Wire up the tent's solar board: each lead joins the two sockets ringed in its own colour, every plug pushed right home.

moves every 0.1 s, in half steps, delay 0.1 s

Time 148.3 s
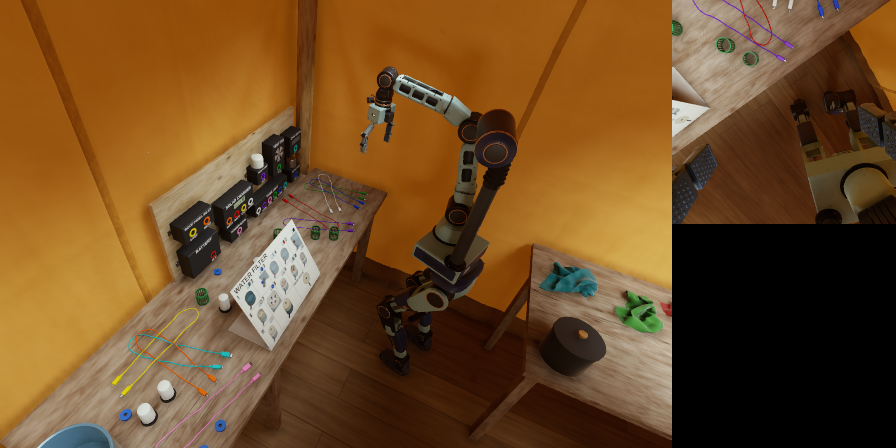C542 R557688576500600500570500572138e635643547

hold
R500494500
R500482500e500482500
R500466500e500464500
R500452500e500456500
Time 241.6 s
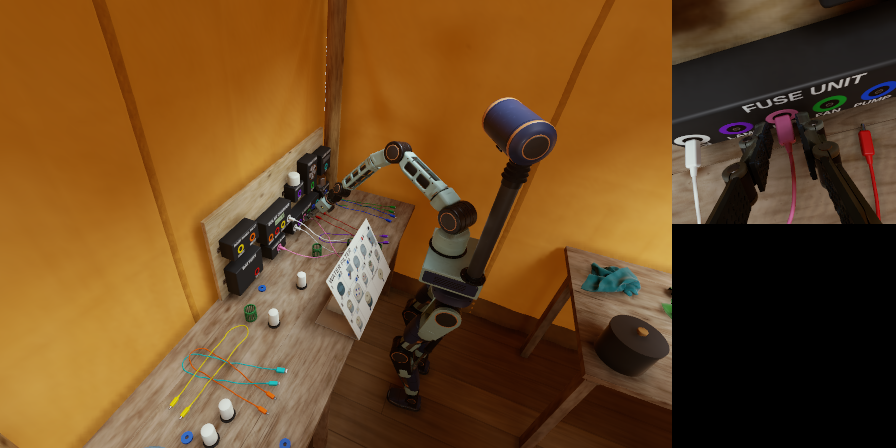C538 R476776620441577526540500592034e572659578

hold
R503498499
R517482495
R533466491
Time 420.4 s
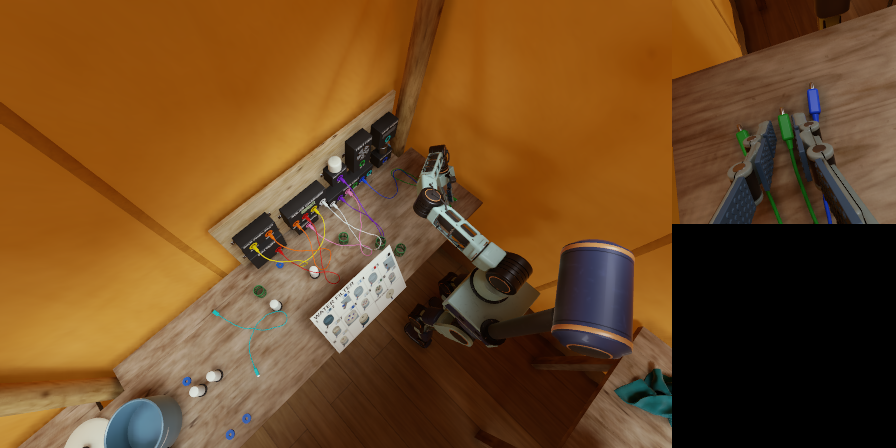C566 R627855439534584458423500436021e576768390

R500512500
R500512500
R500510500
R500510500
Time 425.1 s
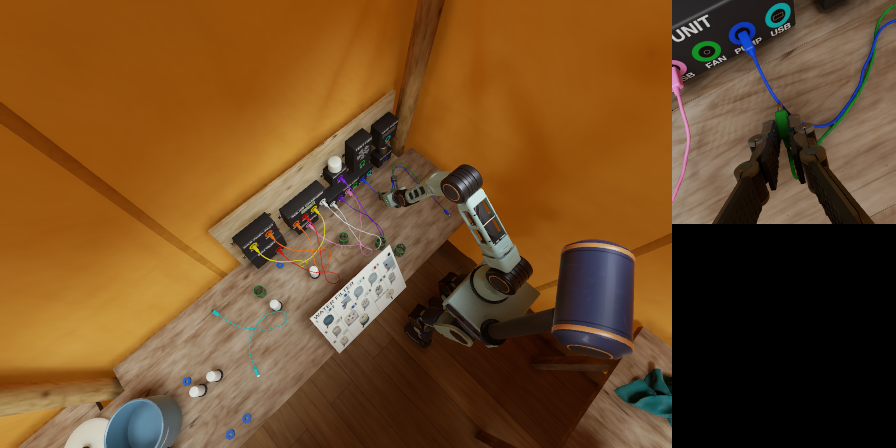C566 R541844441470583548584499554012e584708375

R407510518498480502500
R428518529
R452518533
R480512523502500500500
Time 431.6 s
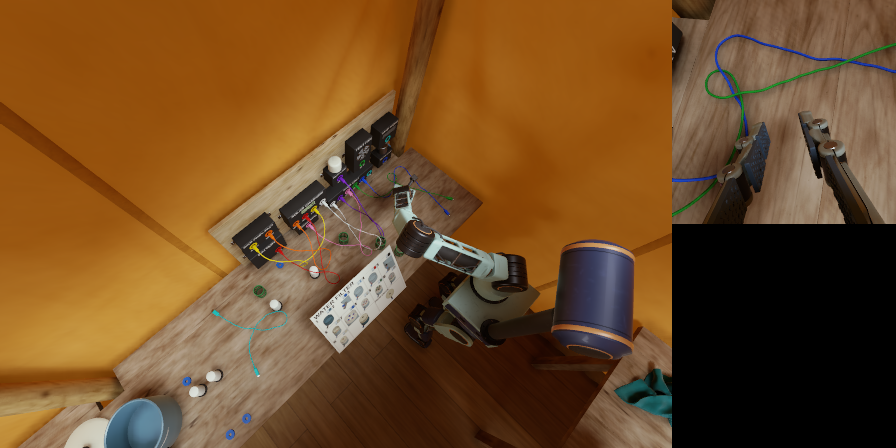C566 R572841443525584548589500454035e549731339

R581506504502570498500
R582506504500572500500e502570552
R582508504500570500500e513558567
R586508504500570500500e524546581
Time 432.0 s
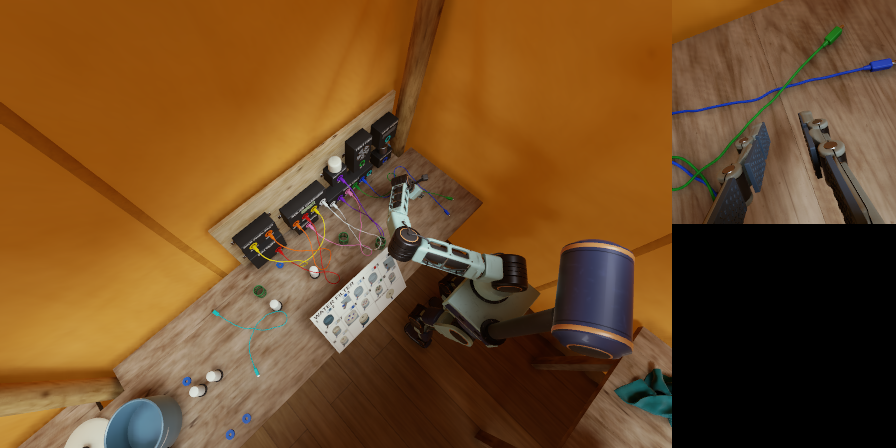C566 R589842444547584529553500415035e546749344

R588508504500570500500e534536588
R597510505500570500500e547534599
R603514505500568500500e557530600
R601520505502558500500e558526590
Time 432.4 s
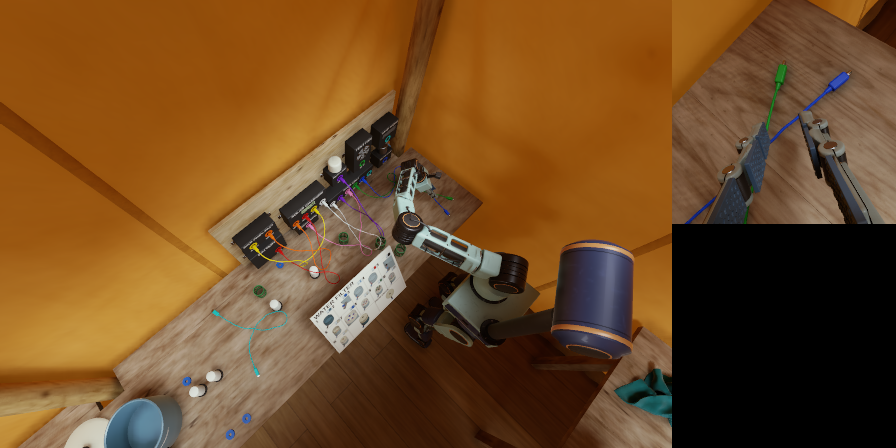C566 R608844445555584501503499400035e553758364

R587528506502544500500e557526576
R556538504500524500500e539526545
R528540502e517526517
R508526499
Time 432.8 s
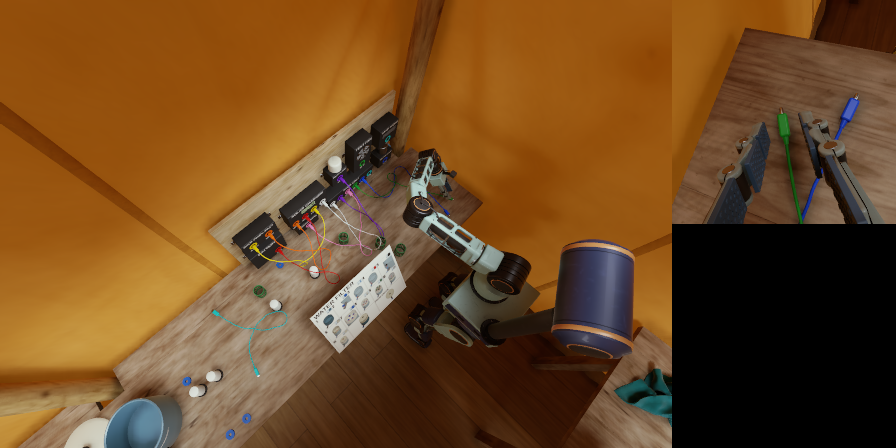C566 R627850447552583482469499405035e565764380

hold
hold
R498500502500500502486
R498502502502502502500
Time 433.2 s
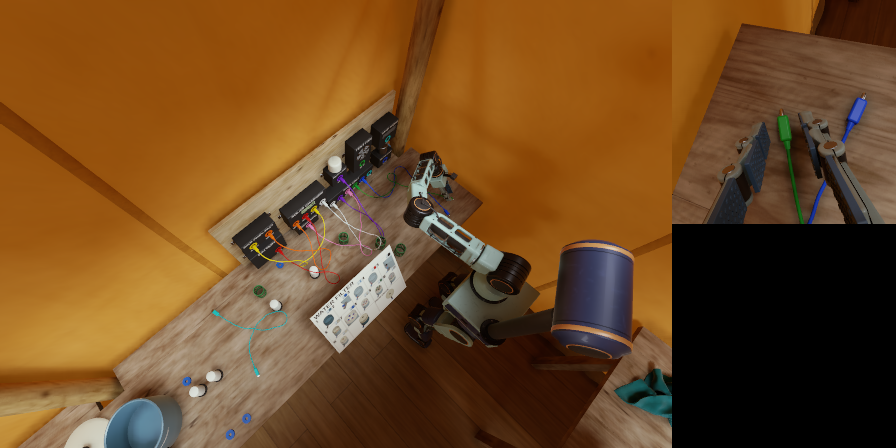C566 R628853447552584483469499405035e565766381

R500506504502506500500
R502508504500508500500
R502508504500506500500
R500510502502504502500
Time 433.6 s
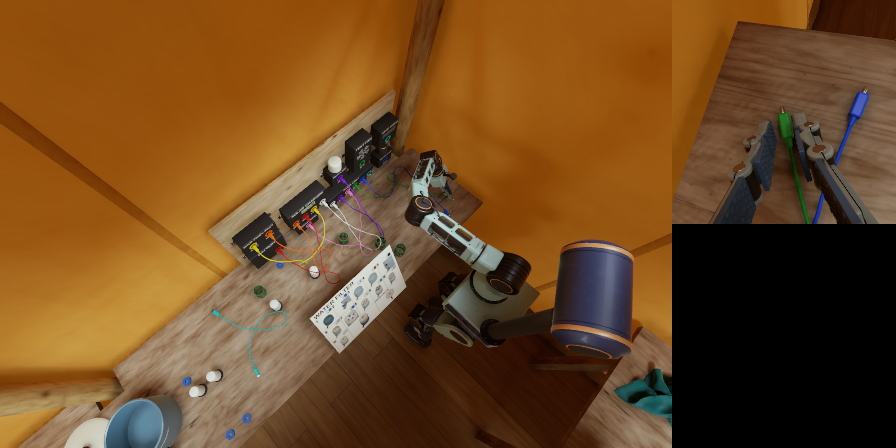C566 R628854447551584481465500406021e567767382

R500510500
R500512500500500500500
R500512500
R500512500
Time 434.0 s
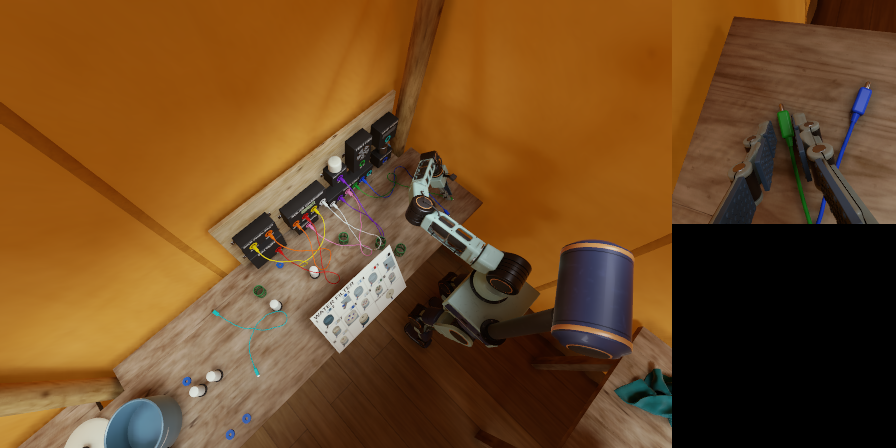C566 R628857448550584481464500407021e568768383

R500512500
R500512500
R500510500
R500500500
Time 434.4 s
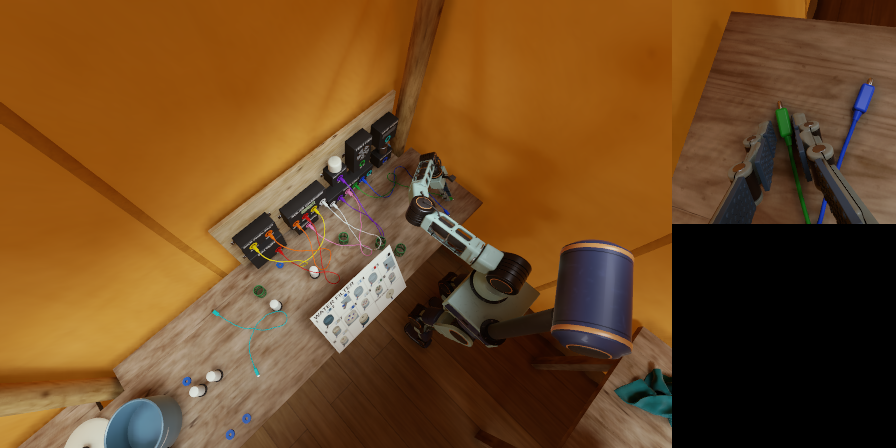C566 R628859448551584481464500407021e568769383

hold
hold
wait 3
R500500500500500500490
R500500500500500500490
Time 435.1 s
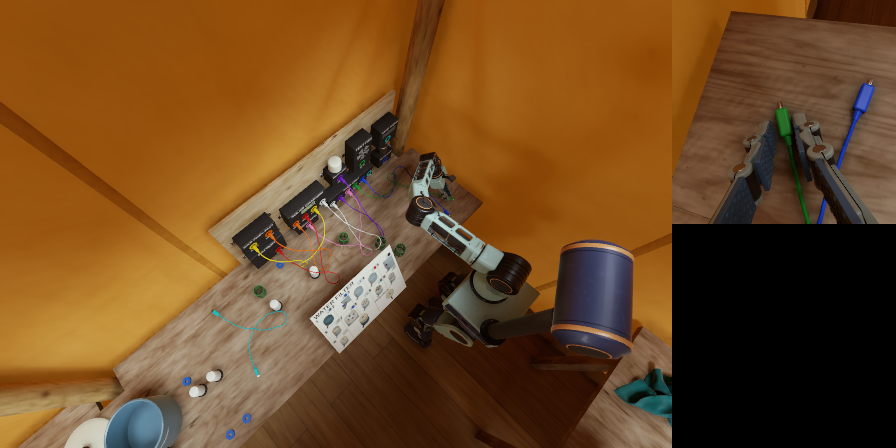C566 R628859448550584481464500407021e568769383

R500500500500500500480
hold
hold
hold
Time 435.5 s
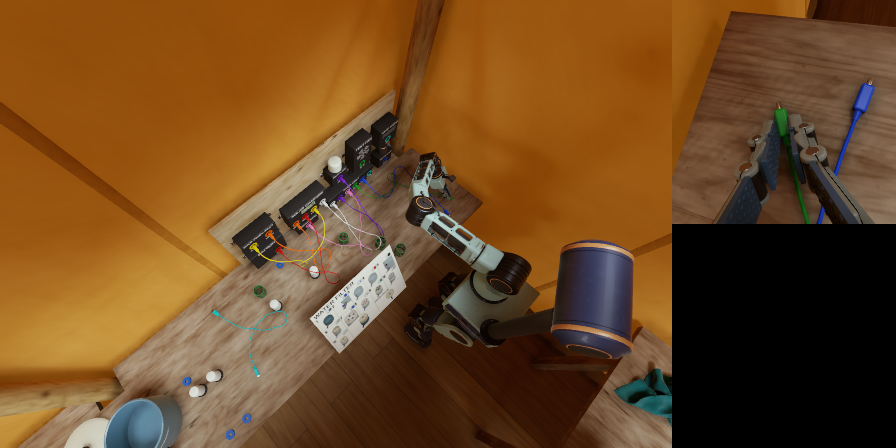C566 R628859448550584481464500407012e568769383

hold
hold
R500476500
R500450498
R493422490500494500500
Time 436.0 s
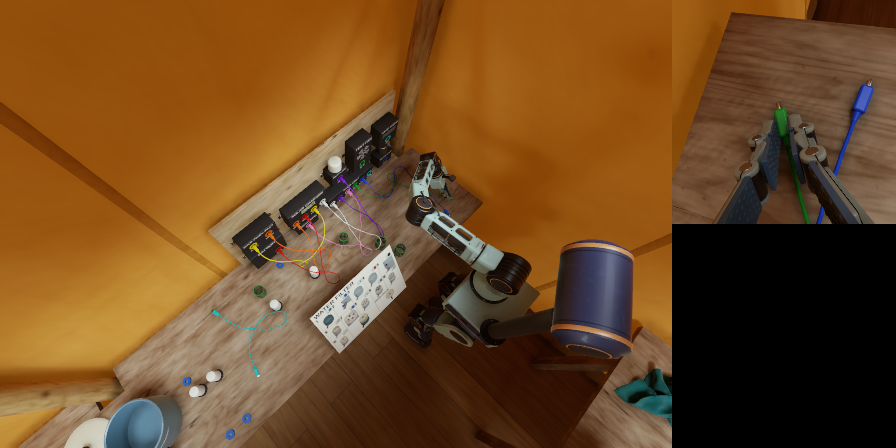C566 R628857448550584481464500407012e568768383

R489402481498484500500
R482390467498476498500e452430437
R477390457500472498500e446430418
R471392452500468498500e449428405
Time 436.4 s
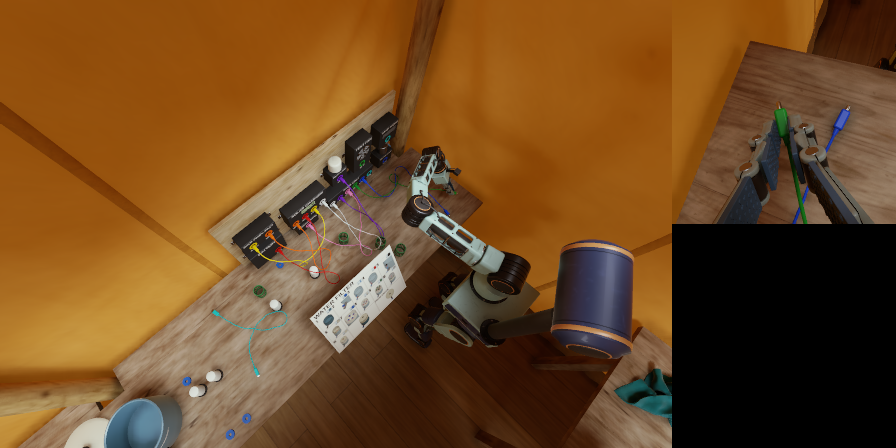C566 R626837443552585487475500403012e560754374

R466394450498464498500
R462396450498460496500
R458396449498458496500
R454398449498456498500
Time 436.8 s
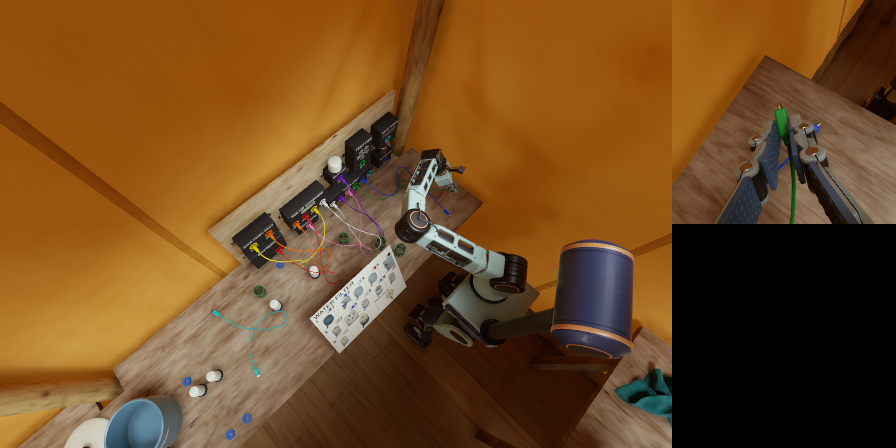C566 R619814433554584502502501400012e551736351

R452400449498454498500e505424373
R450402449498452498500e515434369
R446402448500450498500
R444402448500448498500
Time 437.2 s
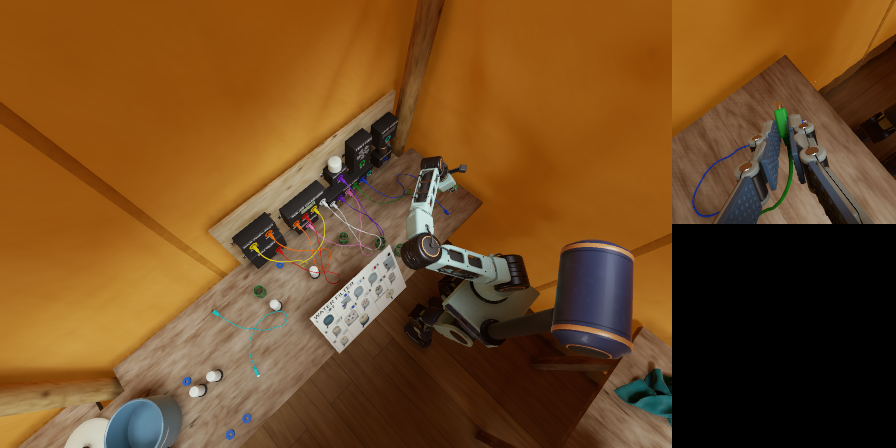C566 R609792421550584521537500407012e552719323

R444404448500448498500
R444404450500446498500
R442404448500444498500
R440402448500444498500
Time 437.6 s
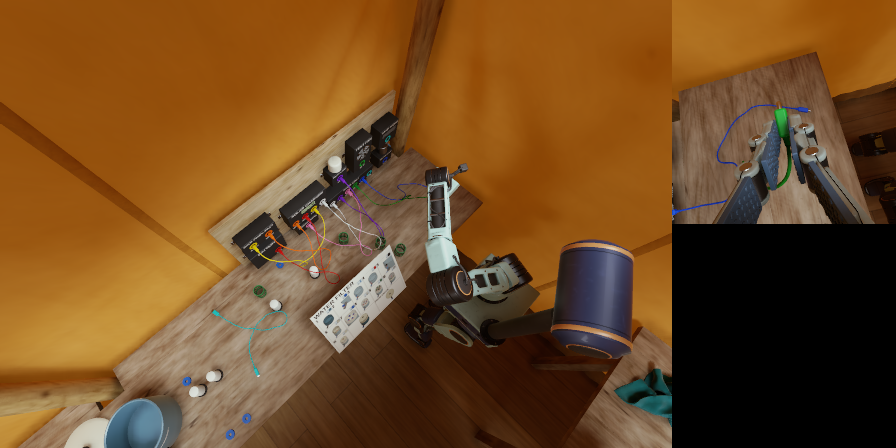C566 R597771409538584539571501429012e566705295

R437406452500446498500
R421424463500446498500
R408454480500446498500
R413510514500446500500
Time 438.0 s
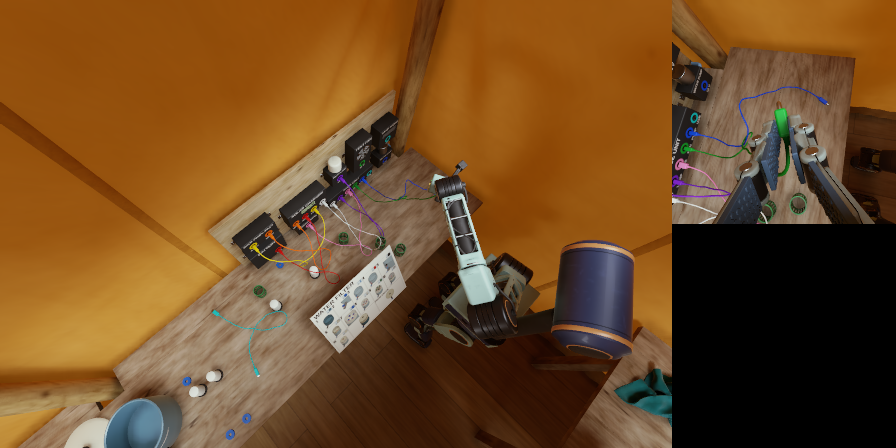C566 R583753399520583552594500465012e585698276

R429562545500446500500
R446592562500448502500
R456596563500450502500
R466586555500456502500e538446608
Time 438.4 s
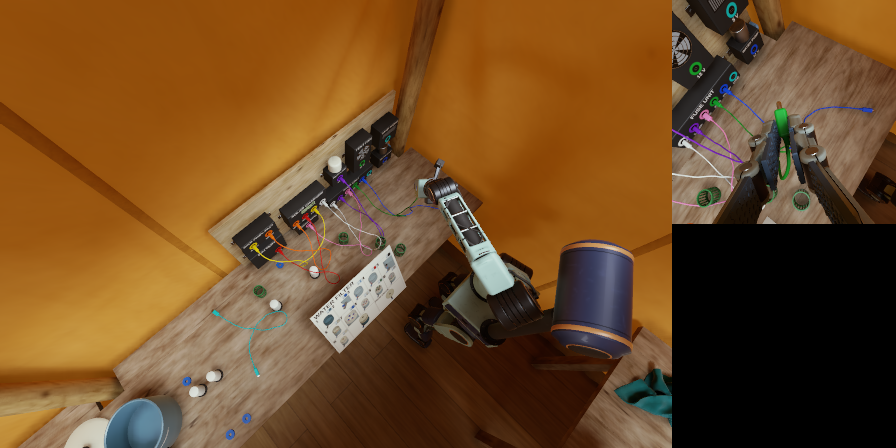C566 R567763406499583555600499504012e594687285

R469576548500462502500e527460606
R473570544502468502500e523470607
R477556538502474502500e516480593
R478546534500478502500e506492580
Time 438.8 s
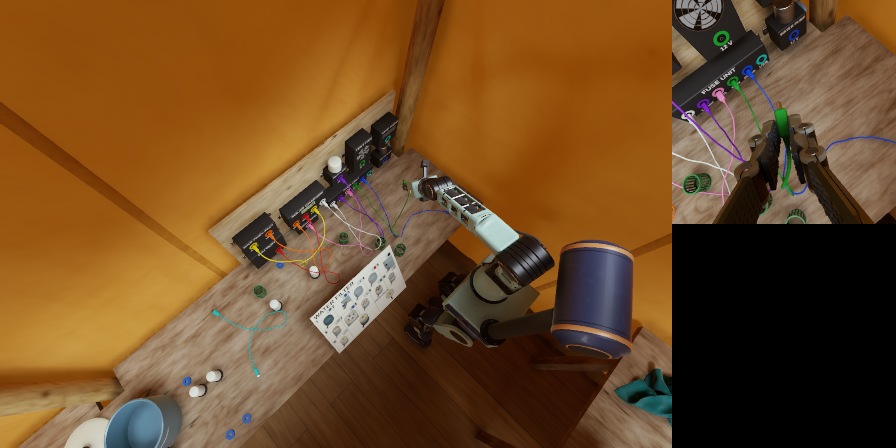C566 R560780416483583553595499532012e599678308

R478544532500480502500e499498576
R480544533500482502500e499502576
R479544538500482502500e495508579
R473544542498482502500e489516579
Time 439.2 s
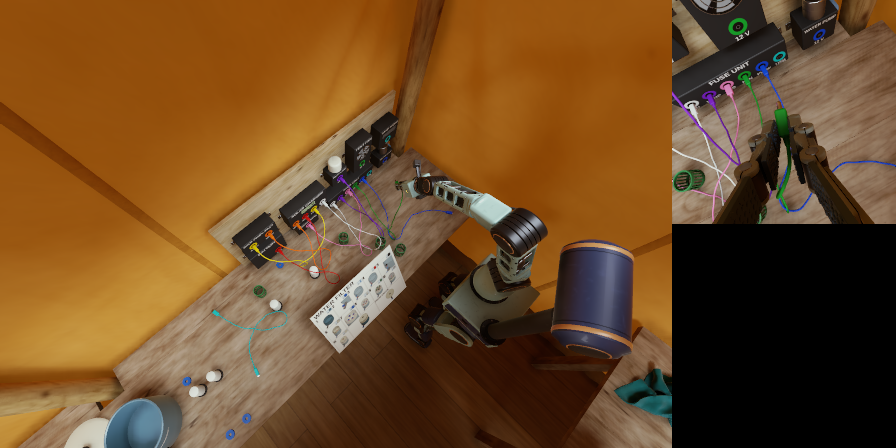C566 R555790423474583550588499547012e599678325

R471546542498480502500e483522575
R461546551500480502500
R445544568500476500500
R431542581500480500500
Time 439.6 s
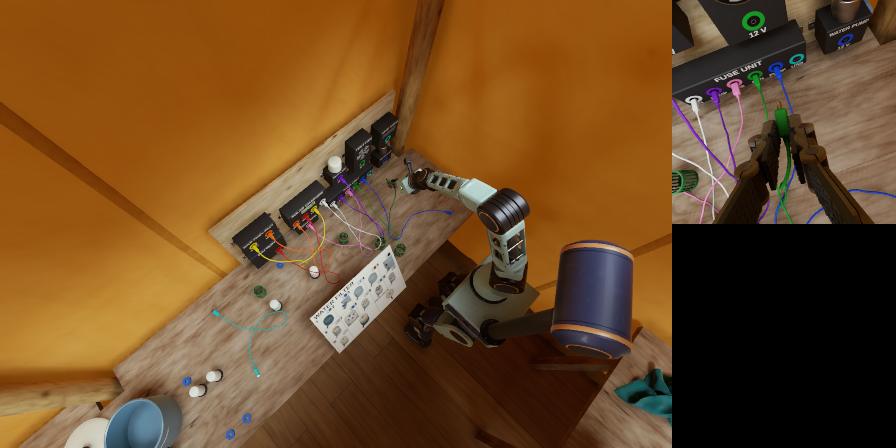C566 R548799433467583545580500559012e594682341

R429538579500488502500
R441528568
R454520553
R468514536
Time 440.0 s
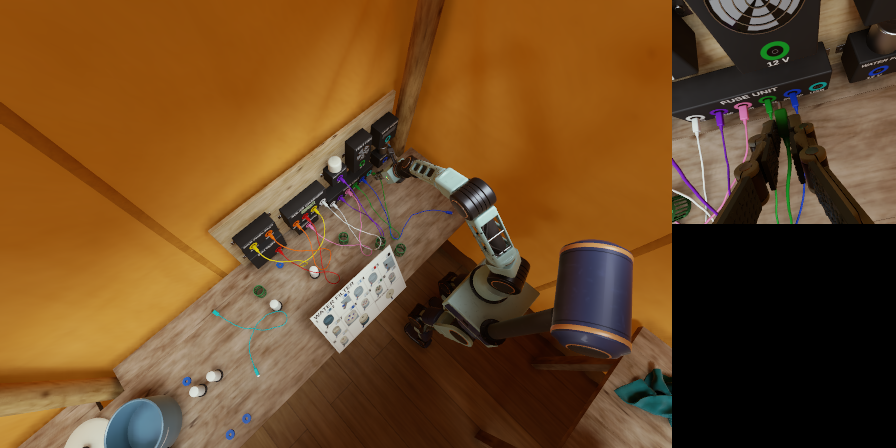C566 R534807449463583541574500568012e583695355

R485508517
hold
hold
hold
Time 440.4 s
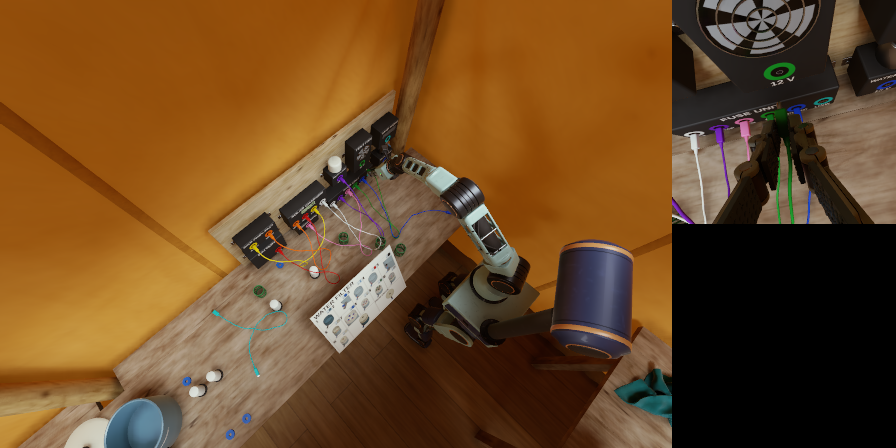C566 R529809453462583542574500567012e579699358

hold
R497498512
R494498523
R492500527
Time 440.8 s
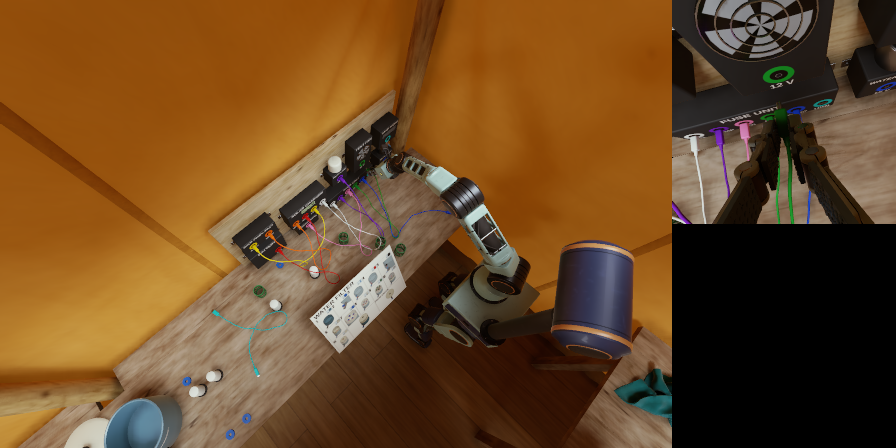C566 R529809455462583542574500567012e579700358

R492500525
R490498523500500500500
R487498517
R487500513
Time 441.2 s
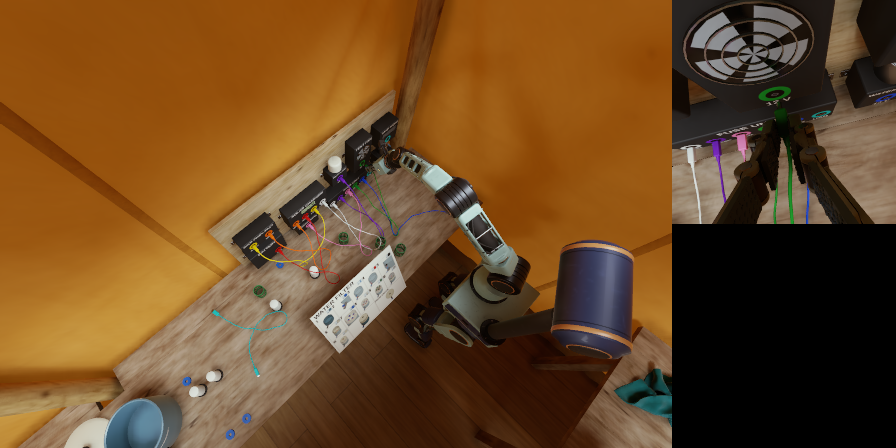C566 R527809460462583541574500567012e577703361

R491500509
R491500509
R491498511
R487498515
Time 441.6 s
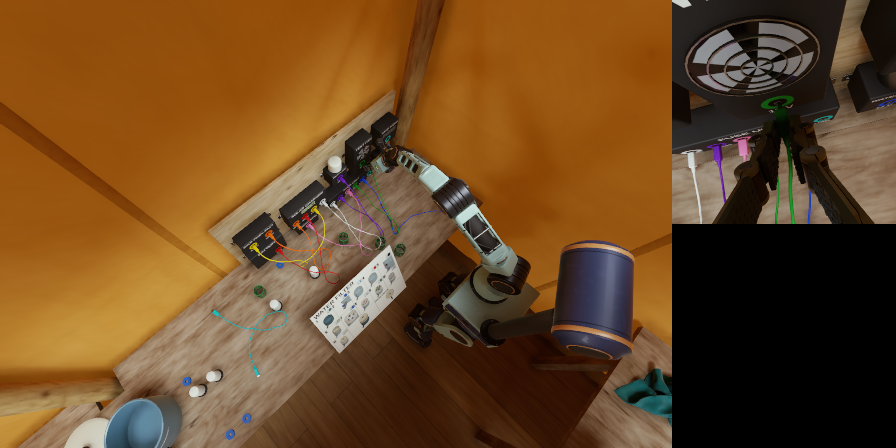C566 R525809461463583541574500567012e575706362

R485500517
R485500519
R483500521
R483502521
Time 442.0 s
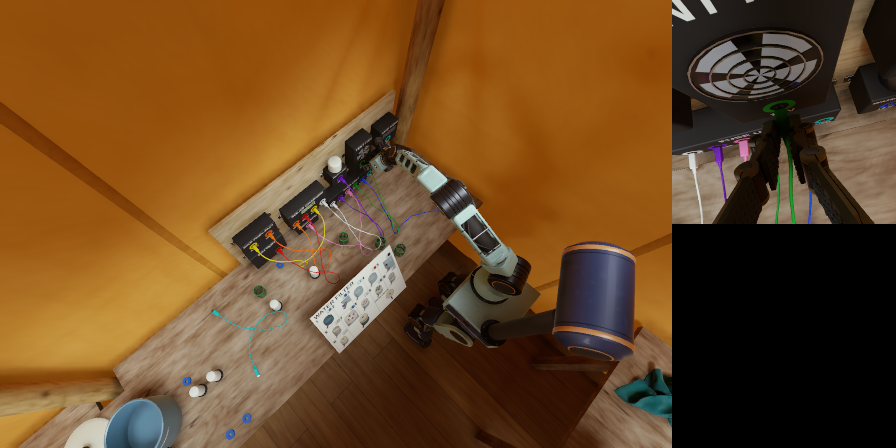C566 R524809462463584540574500568012e574707363

hold
hold
R495500508
R500500502502500502523
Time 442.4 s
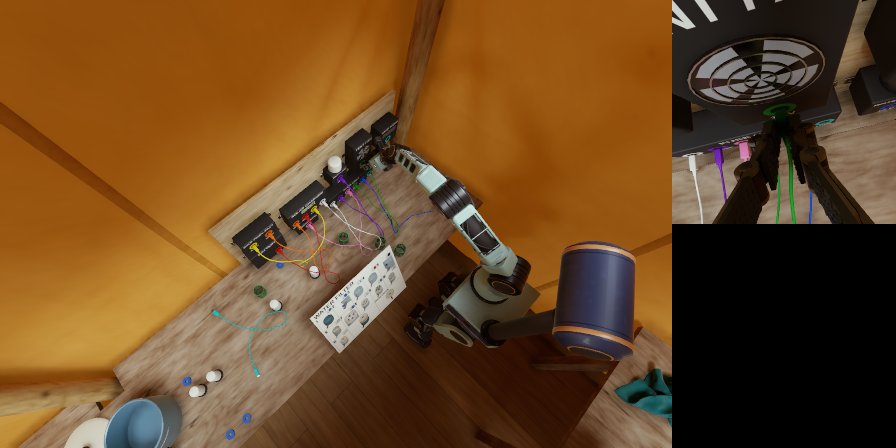C566 R524809463463584540574500568012e573708363

R500500500
hold
hold
R502498498
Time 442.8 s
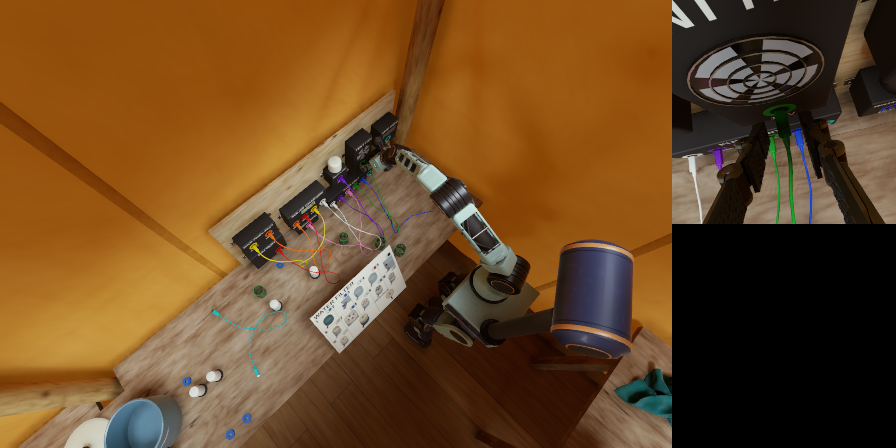C566 R524809463462583541574500568035e574707363

R513486489e505484486
R530474476502502500500e514466475
R557484452500510500500e529448462
R582502432500522500500e537440453
